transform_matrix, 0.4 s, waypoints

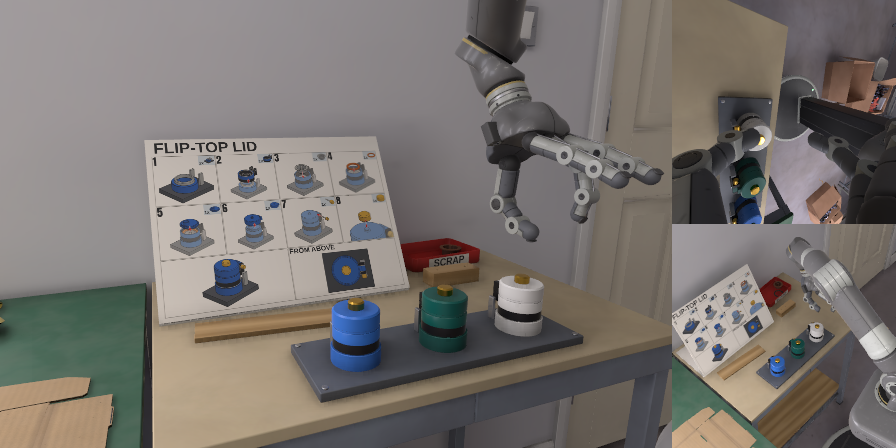R 481 -256 162, -50 3 -86, -86 6 50, 61, tips 0 -43 169, 30 125 157, 0 41 171, -30 125 157. Base. Camera 93 319 303, 84 -50 -22, -51 -86 0
matrix: -0.065 -0.861 -0.504 0.481 -0.998 0.059 0.029 -0.256 0.004 0.504 -0.863 0.162; gripper: 0.061; thumb: 0.000 -0.043 0.169; index: 0.030 0.125 0.157; middle: 0.000 0.041 0.171; ring: -0.030 0.125 0.157
base: 0.000 0.000 0.000

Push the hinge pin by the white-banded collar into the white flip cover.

matrix: -0.035 -0.896 -0.442 0.451 -0.999 0.033 0.013 -0.251 0.003 0.443 -0.897 0.193; gripper: 0.062; thumb: 0.000 -0.044 0.169; index: 0.030 0.124 0.157; ring: -0.030 0.124 0.157
